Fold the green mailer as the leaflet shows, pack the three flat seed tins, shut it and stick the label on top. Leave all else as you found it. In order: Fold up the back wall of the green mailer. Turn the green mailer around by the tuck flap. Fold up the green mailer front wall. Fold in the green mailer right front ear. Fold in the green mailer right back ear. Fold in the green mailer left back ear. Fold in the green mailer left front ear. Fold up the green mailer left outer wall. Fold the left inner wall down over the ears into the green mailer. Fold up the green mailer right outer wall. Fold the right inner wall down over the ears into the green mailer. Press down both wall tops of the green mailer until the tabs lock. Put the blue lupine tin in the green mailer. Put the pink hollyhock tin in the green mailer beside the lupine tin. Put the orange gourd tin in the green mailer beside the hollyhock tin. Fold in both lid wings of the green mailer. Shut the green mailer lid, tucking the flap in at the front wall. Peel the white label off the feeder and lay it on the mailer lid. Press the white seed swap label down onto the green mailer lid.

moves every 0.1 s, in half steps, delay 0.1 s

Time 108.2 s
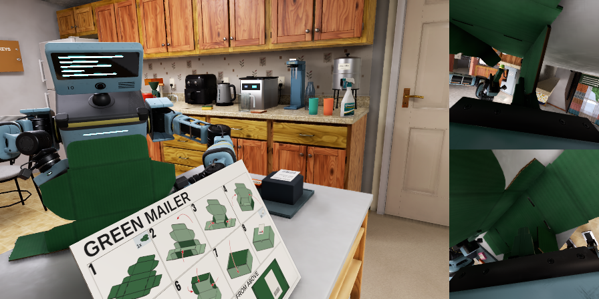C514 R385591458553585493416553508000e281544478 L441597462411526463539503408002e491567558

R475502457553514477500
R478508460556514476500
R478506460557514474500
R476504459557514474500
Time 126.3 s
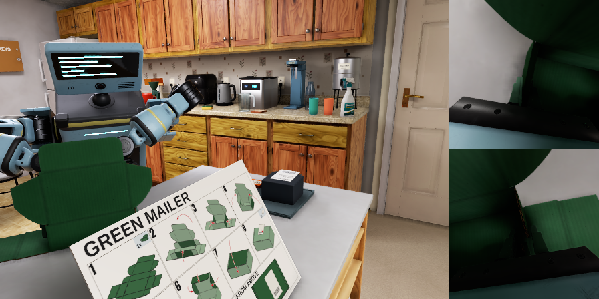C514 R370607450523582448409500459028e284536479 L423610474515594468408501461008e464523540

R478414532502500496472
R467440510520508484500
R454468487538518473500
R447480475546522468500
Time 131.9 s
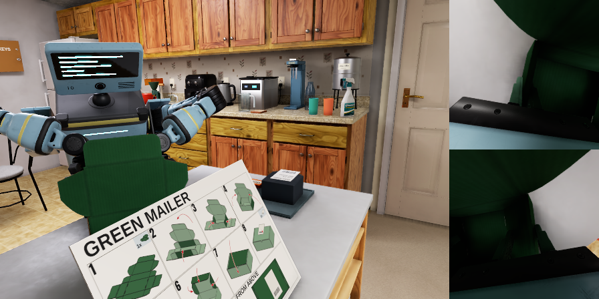C514 R398604463520593469408507460043e318525479 L448610483514594467407501464008e486528556

R493548501497508518491
R493530501505502504490
R490518498507498494490
R491512501508496491490
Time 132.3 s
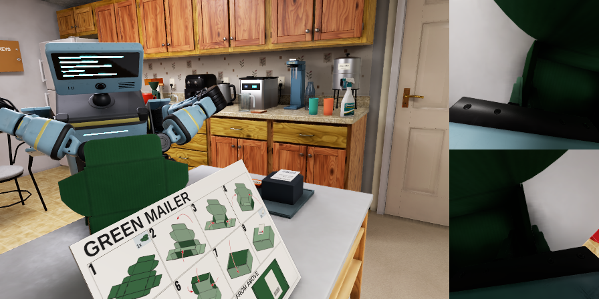C514 R397609462511593466407497464026e320526479 L449610483514593467407501463008e486528556

R494510499509496489490
R497508501507496488490
R499508502503500499492
R503508503497504512494
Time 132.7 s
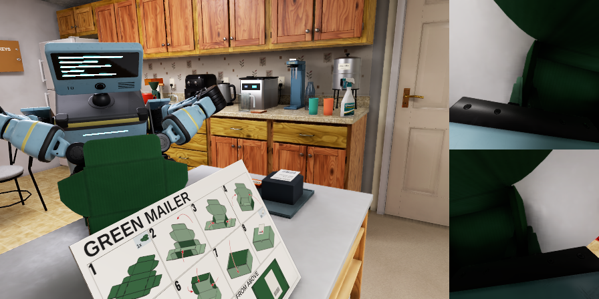C514 R395610462519593469408506461012e315528478 L448610483514593467407501463008e486528556

R505508504498504510494
R506508507502500501495
hold
hold
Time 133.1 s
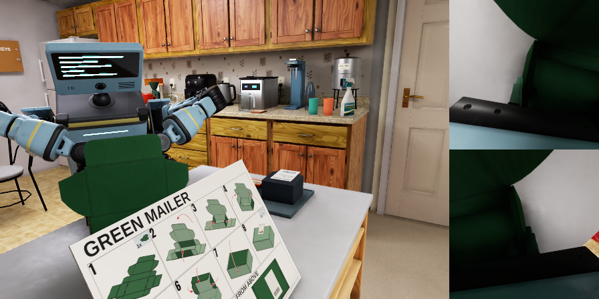C514 R395610462513594467407500463008e318527478 L449610483514593467407501463008e486528556

R492506503485508515521 L502508512499492482522
R482502501469516526500e557490514 L508512521496486463500e474502469
R478506495473516523500e544502508 L513514516498488469500e483516473
R488504497 L510508507498494488500e497510492
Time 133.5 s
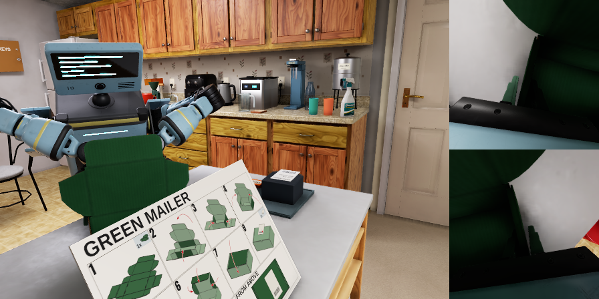C514 R393610462501589455406486470029e325526480 L450612486531589467410515458030e483529552

R491510496 L507508503
R493514497 L504512502
R494520498 L504520502
R494524498 L506524502
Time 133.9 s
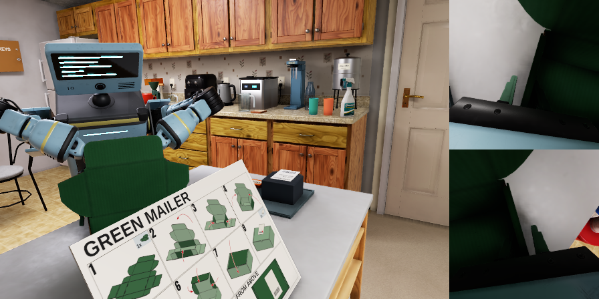C514 R392611462499588453405484472030e325527479 L450612486533588466411516457030e483530552

L506524502
L506520502501500498500
R495516496
L506518501
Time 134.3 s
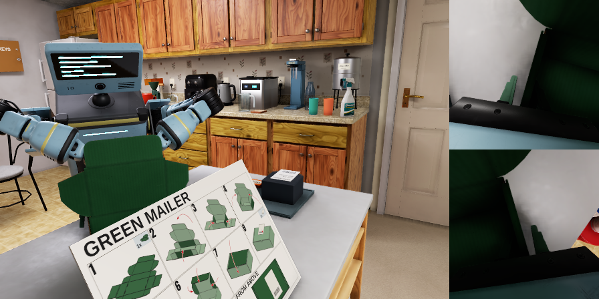C514 R392612462499588453405484472030e325527479 L450613486532589467411516457030e483530552

hold
R495518496 L506522501
R495528496 L506528501
R495534496 L506534501
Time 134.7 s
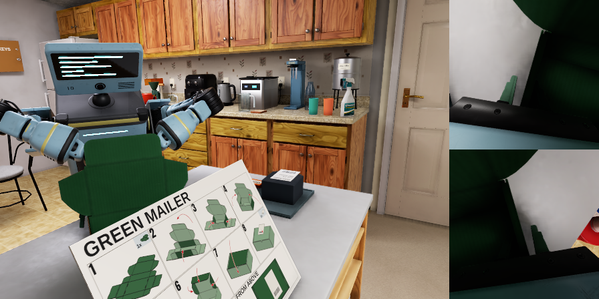C514 R392612462499588453405484472030e326528479 L450613487532589467411516457030e483531551

R495534496
hold
hold
R498526495 L505526498
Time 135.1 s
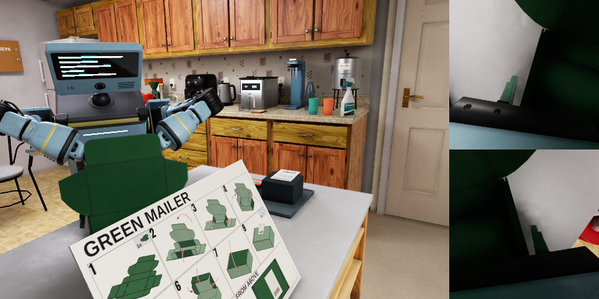C514 R392613462499589454405484472029e326528479 L450614487532589468411516457030e483531551

R503512497 L498514495
R509496499496500500504 L494500493495500496504
R512482498496500500500 L492484492
R507476499 L494478493
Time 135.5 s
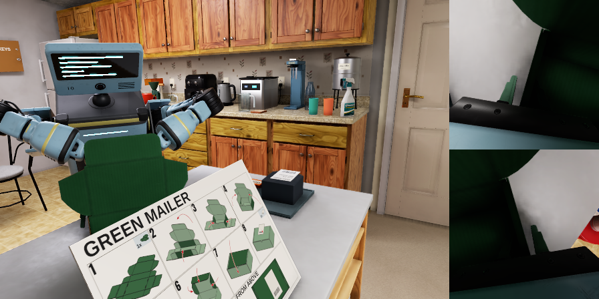C514 R393612462498589454406483471033e326527480 L449613486532589469411517457034e482530551

hold
L500494500
hold
hold
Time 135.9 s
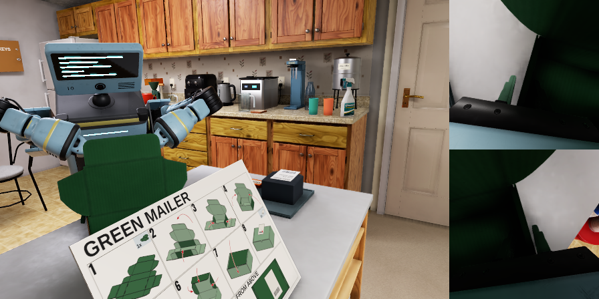C514 R394609462498588453406483472033e326526480 L449610486533588467412517457034e482529551

R500500500
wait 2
R497460512506496492500 L491456511499504508500
R495420526512490483500e439456506 L484412522497508516500
R494400534513488480500 L486394533498508521500
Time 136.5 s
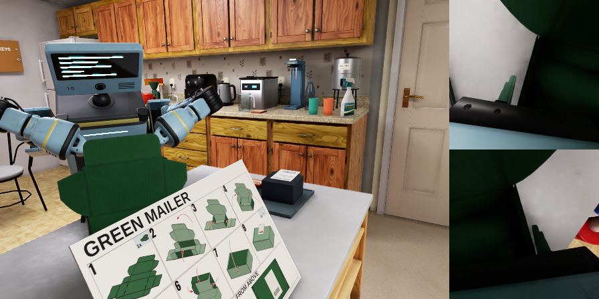C514 R393603464503589455405488470033e320521481 L448604487529589466410513458034e485525557

R490408533513490480500e423480502 L497406542503506523500e544490571
R462436517516498483500e407510495 L527438559512502523500
R431464499517506486500 L555472576522500520500
R416476492517508486500 L569498584528498516500e552538581
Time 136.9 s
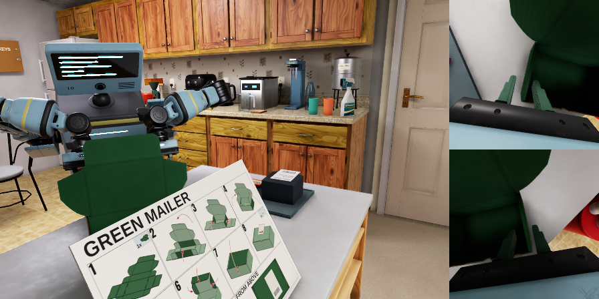C514 R387586469517592466406505465033e299520481 L451587498513594470408500461034e495524574

R414474492517508486500e386528512 L574512586529496514540e546550576
R416474492519510486500e387536519 L578522588529494513540
R423480493516510487500e401540523 L579522586529494513540
R451486497509506493500e439528515 L577518585531496513540
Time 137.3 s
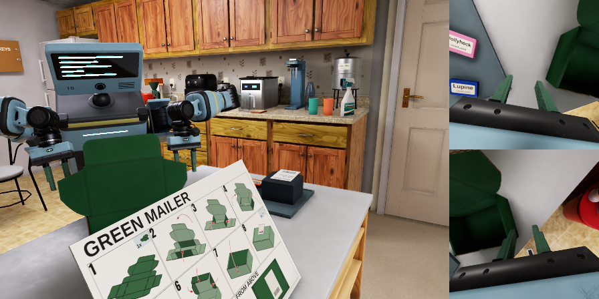C514 R369580467526594476406519473033e275527485 L466589517503599490409499459061e504534591

R483496499 L576518587531496513540
L579518586529494513500
L579518586529494513500
R500500500500500500500 L574516586529496513500
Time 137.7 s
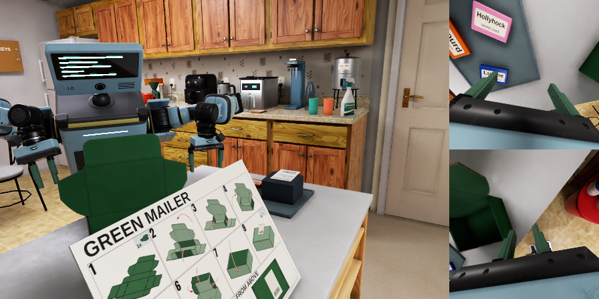C514 R365579467527594478406522475033e273529485 L482592535492599512411498455109e507541605

L570514580528496510500e502520540
L544510549519496506500e500506520
L514504517
L502500501
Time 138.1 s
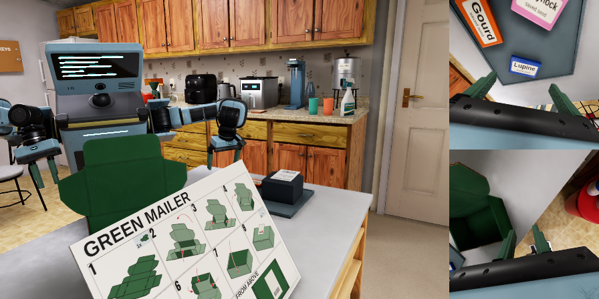C514 R365579467527594478406522475033e273529485 L494595549485595527412499453109e507543611

hold
L500504500
L494526504506502502500
L490550509509504504500
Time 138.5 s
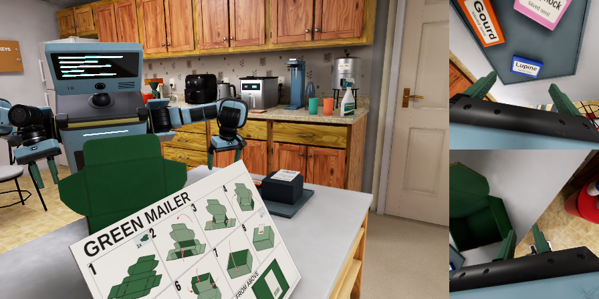C514 R365579467527594478406522475033e273529485 L494595549485595528412500453109e507544610

L489562511509504504500
L491562511506502502500
L494552508
L497538507
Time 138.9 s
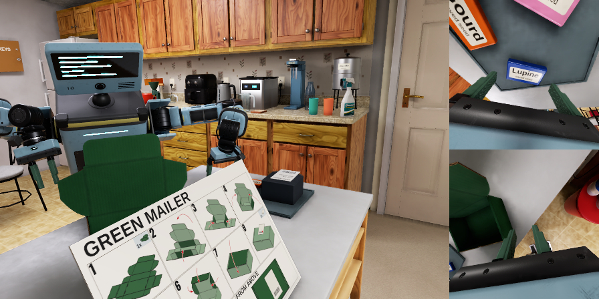C514 R365579467527594478406522475033e273529485 L492608551483593533411500455109e507547609

L498520504500500500500
L499508502
hold
L500500500500500500469
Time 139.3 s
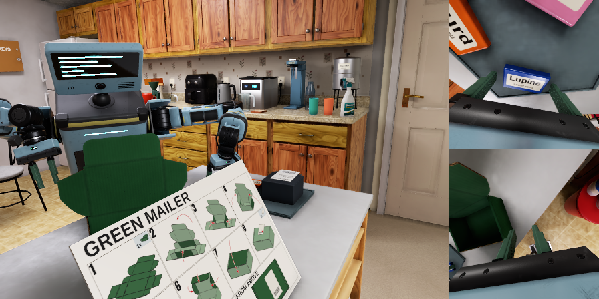C514 R365579467527594478406522475033e273529485 L491612552483593533411500455109e508548609

hold
hold
hold
hold
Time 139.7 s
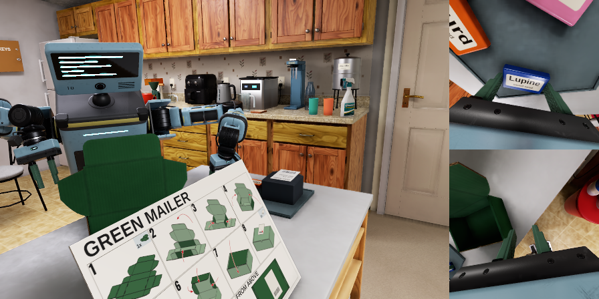C514 R365579467527594478406522475033e273529485 L491612552483593533411500455083e508548609

hold
L500492500500500500493
L500456500500500500504e497484501
L500424500e498478506
R500500500 L498440499e498486504
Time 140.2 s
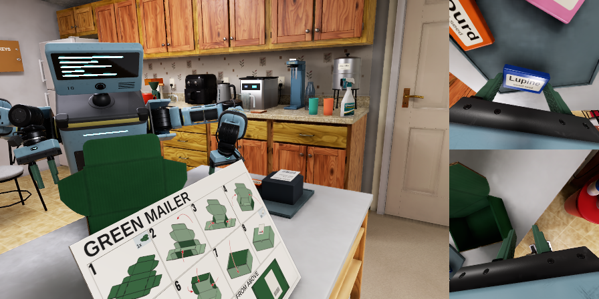C514 R365579467527594478406522475033e273529485 L491603552483593533411500455083e507545610

Le499494502
L500498500
hold
hold
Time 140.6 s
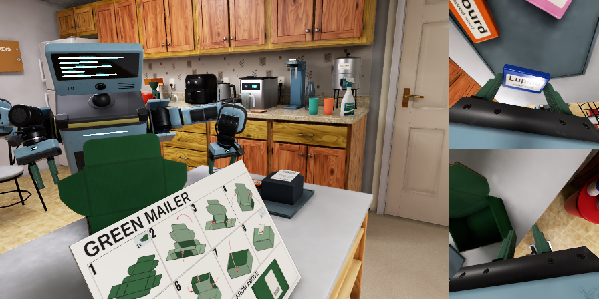C514 R365579467527594478406522475033e273529485 L491600552483593533411500455083e507544610

hold
L496454498500498500500
L489412491500494500500
L466410468500484500500
L440434446502472501500e493460449
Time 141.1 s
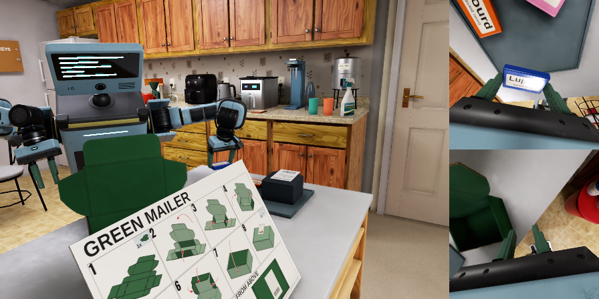C514 R365579467527594478406522475033e273529485 L489589550483593532412500452083e507541607

L423456430501464503500e490460437
L417472423499462502500e486462435
L416478421499460502500
L416480421499458502500
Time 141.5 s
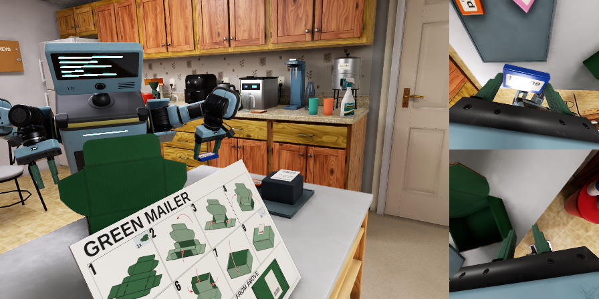C514 R365579467527594478406522475033e273529485 L473580535475593528428501431083e504532593

L416480421499460502500
L416480421499460502500e473470436
L416486421499458502500e468466438
L416494421499458502500
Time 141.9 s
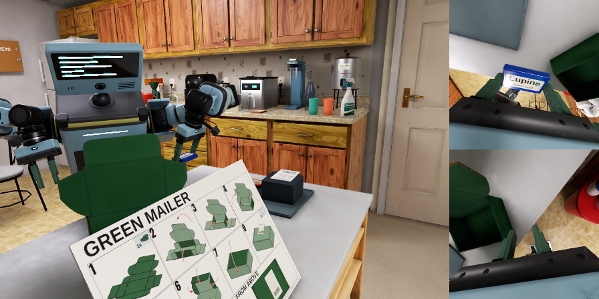C514 R365579467527594478406522475033e273529485 L455576518468593519452501412083e498526578

L417504419497460501500
L419514420497460501500
L418522422499458502500e459488439
L420528422499458502500e452486438
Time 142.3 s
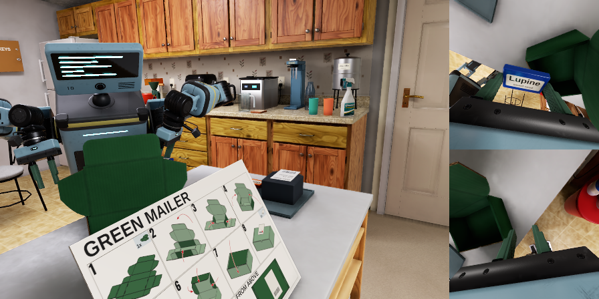C514 R365579467527594478406522475033e273529485 L437577501464593508481501402083e489523564

L420528422497460501500
L420530422497460501500
L423530421497460501500
L424534424499460502500
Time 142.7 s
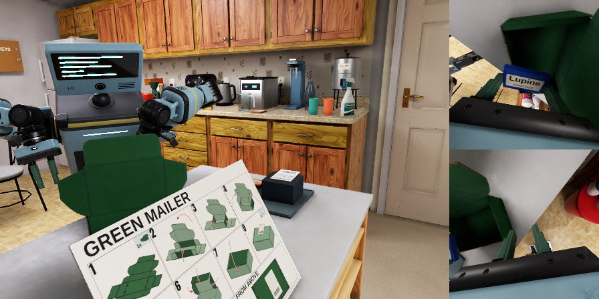C514 R365579467527594478406522475033e273529485 L419583484463593497512501401083e477522550

L431550432498464499500e435506444
L442568443498470499500e441514451
L467590466497482501500e465532461
L489602489
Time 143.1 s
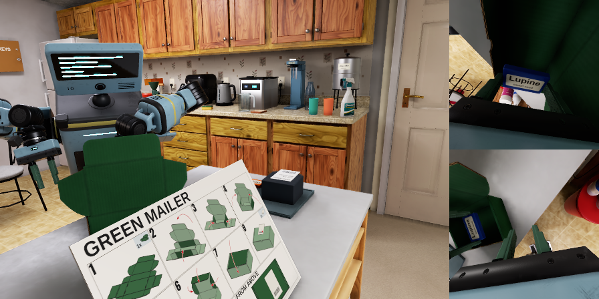C514 R365579467527594478406522475033e273529485 L405595471465593488536501407083e465526539

L500586500
L502558501
L502538501501500498500
L503526499
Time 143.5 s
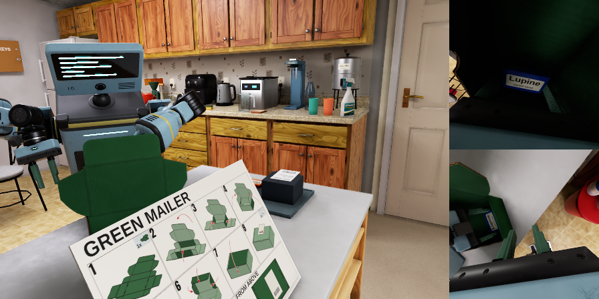C514 R365579467527594478406522475033e273529485 L404612471465593487537501407083e465533537

L502514501
L500504500
L500500500
hold
L500500500500500500510
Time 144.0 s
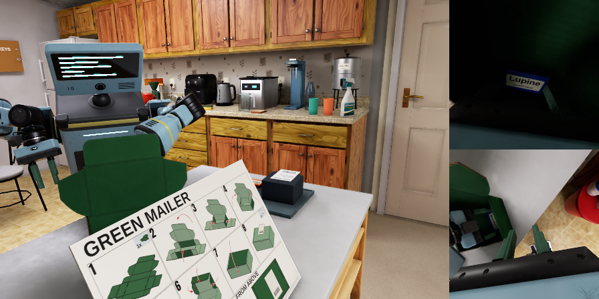C514 R365579467527594478406522475033e273529485 L404614471465593487537501407083e465534536

hold
hold
hold
L500492500
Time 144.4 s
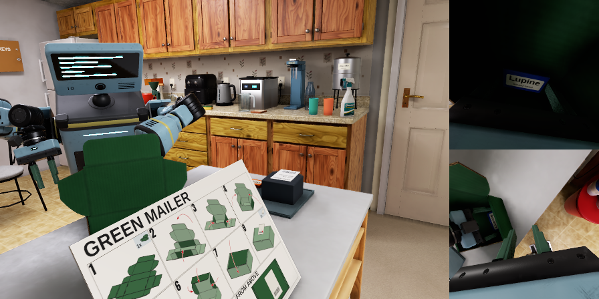C514 R365579467527594478406522475033e273529485 L404614471465593487537501407093e465534536

L501452498
L504410500500498500500
L517394505500494500500e510440528
L535404515504486500500
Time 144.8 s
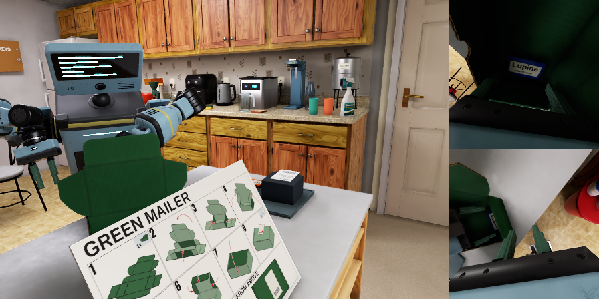C514 R365579467527594478406522475033e273529485 L406598471466593486539501408093e466526540

L564438528508474497500
L589472540511464496500
L602494546511460496500e569498562
L605504549511460496500e574520560
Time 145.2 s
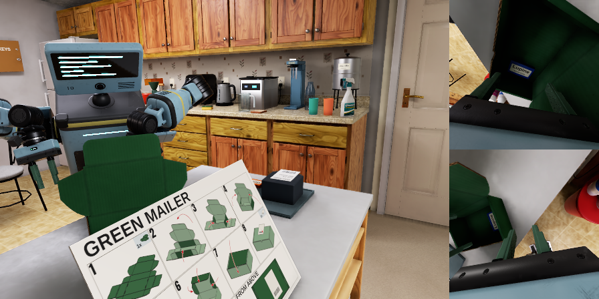C514 R365579467527594478406522475033e273529485 L423590479472595484560504420093e477519552

L605508549512460497500e569524562
L603506549512458497500e562524564
L605508549512458497500e556526563
L605508549511460494513e547520564
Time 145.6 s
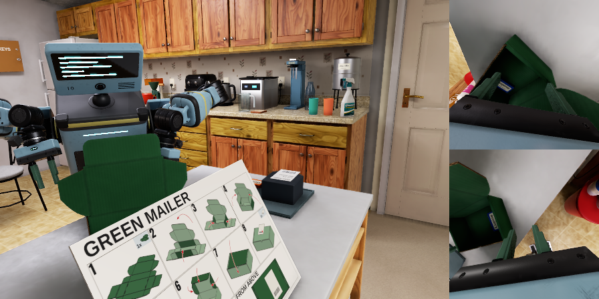C514 R365579467528594478406522475033e273529485 L446591489480597485582508444093e491524566

L604508551511460494500e543526562
L604506551512458497500e539530560
L605506549512458497500
L605506549511460494500e528524557
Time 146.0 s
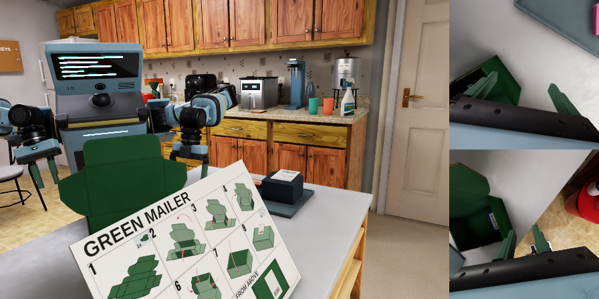C514 R365579467527594478406522475033e273529485 L469592500488599488596508472106e500530580

L604506551511460494500e525528554
L604506551511458494500e517516551
L602506550511458494500e515520546
L602506552511460496500e514526543
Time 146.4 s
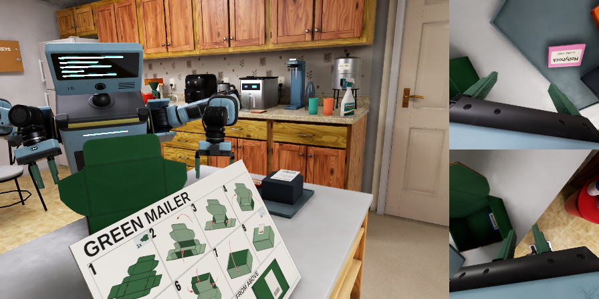C514 R365579467527594478406522475033e273529485 L489593510495600493600505500106e503533589

L604508553511460496500
L597506548511462496500
L559502530508476497500
hold
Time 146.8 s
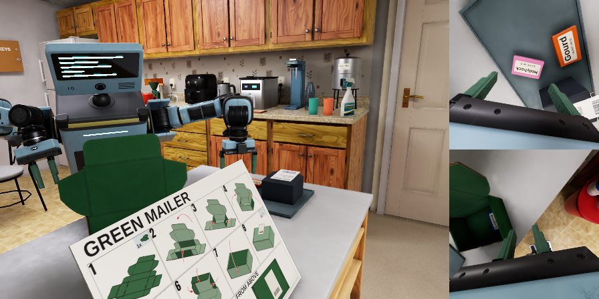C514 R365579467527594478406522475033e273529485 L510595521499600500596501530106e506538598

L500500500
hold
R500500500 L500504500
L497528501
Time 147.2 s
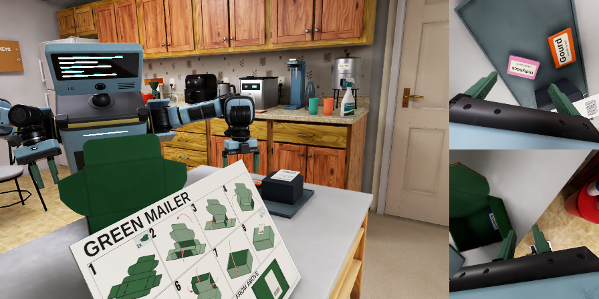C514 R365579467527594478406522475033e273529485 L510595521499600500595501530106e506538598

L494552504501500498500
L494564504
L497562503
L499554502498500499500
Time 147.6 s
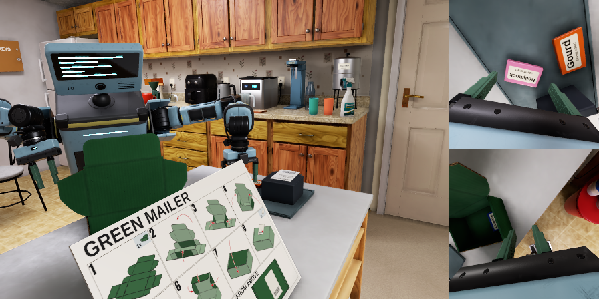C514 R365579467527594478406522475033e273529485 L509607522500600501595500530106e507543598

L500542500e501506498
L500522500
hold
hold
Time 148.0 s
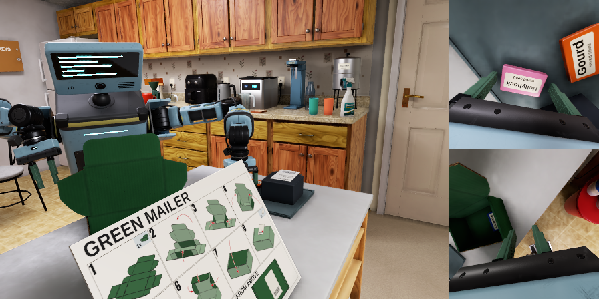C514 R365579467527594478406522475033e273529485 L509613522500600500595500530106e507543598

L500500500500500500472
hold
hold
hold
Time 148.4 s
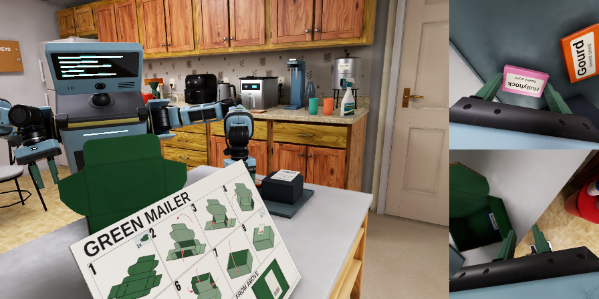C514 R365579467527594478406522475033e273529485 L509613522500600500595500530083e507543598

L500492500
L500456500500500500492
L498424499
L498440499
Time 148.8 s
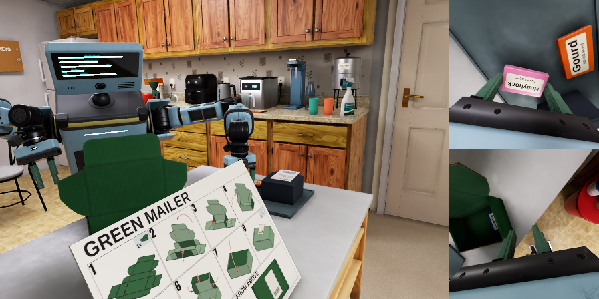C514 R365579467527594478406522475033e273529485 L509604522500600499595500530083e507541599

L500478500
hold
hold
L494452498500502500500
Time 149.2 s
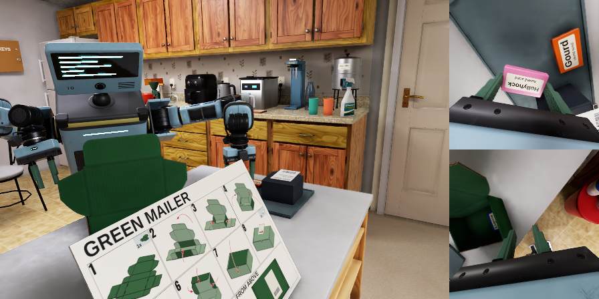C514 R365579467527594478406522475033e273529485 L509602522500600500595500530083e506541599

L483410493500506500500
L452416480500524500500e490462478
L419450465502542501500e487466464
L399476457501550498500e485474448
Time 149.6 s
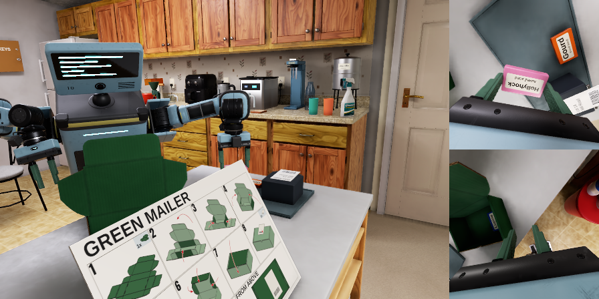C514 R365579467527594478406522475033e273529485 L500586518500600500599500513083e504534594

L393492454500552500500e483480443
L393500454500554500500e480482439
L394502453500554500500e476486433
L393500450500552500500e471486426
